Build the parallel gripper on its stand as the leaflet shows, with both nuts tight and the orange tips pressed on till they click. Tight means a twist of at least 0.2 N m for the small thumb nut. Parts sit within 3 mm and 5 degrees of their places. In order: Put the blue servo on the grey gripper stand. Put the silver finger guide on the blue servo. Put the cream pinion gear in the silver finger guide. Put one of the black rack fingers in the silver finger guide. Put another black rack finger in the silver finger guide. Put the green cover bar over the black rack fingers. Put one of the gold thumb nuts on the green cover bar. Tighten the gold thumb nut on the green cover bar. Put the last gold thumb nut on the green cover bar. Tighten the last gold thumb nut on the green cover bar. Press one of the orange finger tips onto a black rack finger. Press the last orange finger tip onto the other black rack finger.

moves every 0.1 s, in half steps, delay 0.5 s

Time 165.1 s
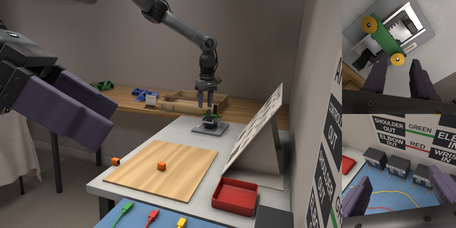C516 R485522317583555508515491401094e409412302 L544579566501600497405500469038e481471571

L452496398480486491500
L452498400478484490500
L452500398476484489500
L454500399477484487500
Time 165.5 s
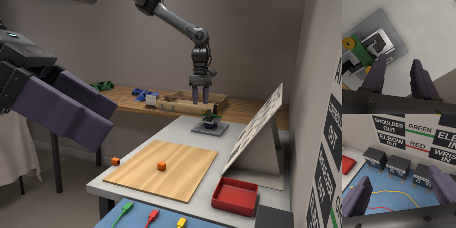C516 R485522317583555508515491401094e409412302 L534574543507599485409500460041e473464577

L456500400478484485500
L455500402480484486500
L453500401480484486500
L456502400479482484500
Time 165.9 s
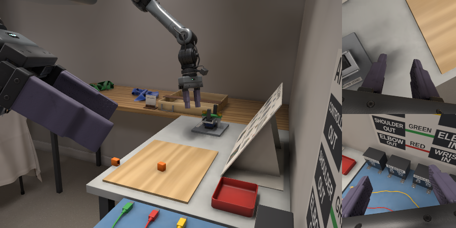C516 R485522317583555508515491401094e409412302 L523574521517594471414500449041e469460580

L455504402481484484500
L454504404483484485500
L457506403483484483500
L454510404483486483500
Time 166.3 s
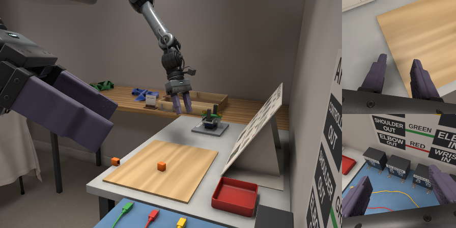C516 R485522317583555507515491401094e409412302 L514573502529587461420500440041e465464580

L454512404485486484500
L457522407487486485500
L462536412489488486500
L472548432491490487500
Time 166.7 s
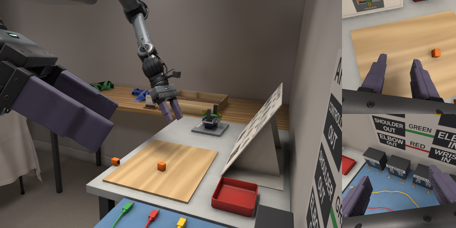C516 R485522317583555507515491401094e409412302 L503575478546576454429500430041e458479576

L485560460493492490500
L496560485496496494500
L501548494497498497500
L501530498496498498500
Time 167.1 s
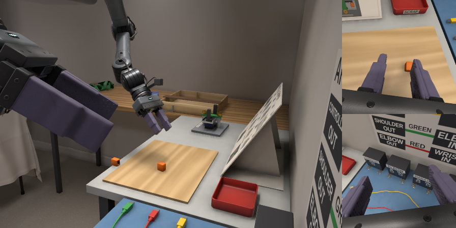C516 R485522317583555507515491401094e409412302 L494581458558566452436500423041e445501562

L500512500
hold
hold
hold
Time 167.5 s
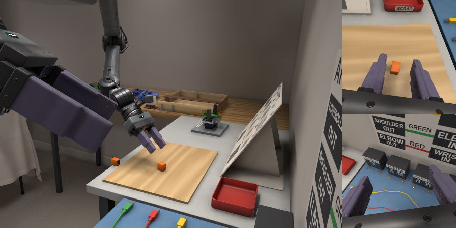C516 R485522317583555507515491401094e409412302 L494592454562562452439500421041e440509551

hold
hold
L501500498
hold
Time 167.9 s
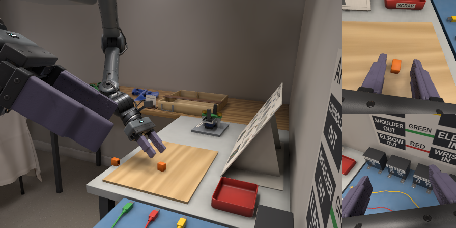C516 R485522317583555508515491401094e409412302 L494593454562561452439500421041e439510551

hold
L503502499
L511510494502502501500
L518520489
L521532488500502500500
L514540489
L510534492500502500500
L507524494
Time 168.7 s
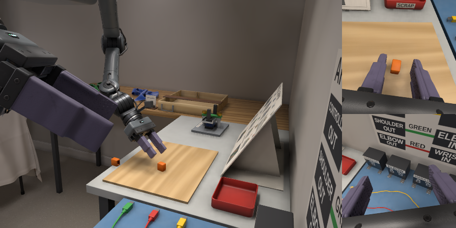C516 R485522317583555507515491401094e409412302 L494594454562562452438500421041e440510550

L503514499
L500504500
hold
L500500500500500500460
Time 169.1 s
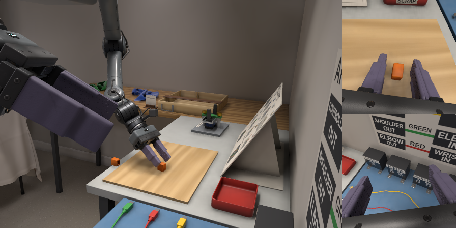C516 R485522317583555507515491401094e409412302 L498602451561562451437500422041e442514545

hold
hold
hold
hold
hold
